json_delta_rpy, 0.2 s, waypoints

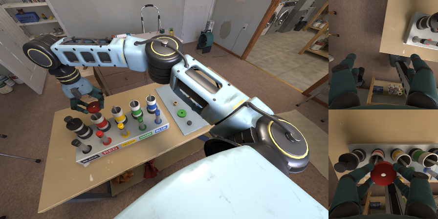R 532 30 233, -1 -2 -100, -17 -99 2, 36, tips 20 -26 130, 19 27 131, -19 30 131, -19 -29 131. L 443 363 323, 0 0 -100, 0 -100 0, 112, tips 19 66 131, 19 -66 131, -19 -66 131, -19 66 131. Base. Head -35 52. Camera 116 -41 589, 50 -36 -79, -58 -81 0

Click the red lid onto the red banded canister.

{"right": {"position": {"x": 10.5, "y": 22.7, "z": -23.7}, "rotation": {"roll": 0.4, "pitch": -0.6, "yaw": 0.0}, "grip": 0.19, "thumb": {"thumb_x": -1.2, "thumb_y": 21.2, "thumb_z": -7.2}, "index": {"index_x": 2.0, "index_y": -33.0, "index_z": -14.0}, "middle": {"middle_x": 2.0, "middle_y": -36.0, "middle_z": -15.0}, "ring": {"ring_x": 2.0, "ring_y": 36.0, "ring_z": -15.0}}, "left": {"position": {"x": -0.2, "y": -0.4, "z": 0.2}}, "base": {"forward": 0.1, "left": 0.0, "turn_left": 0.0}}
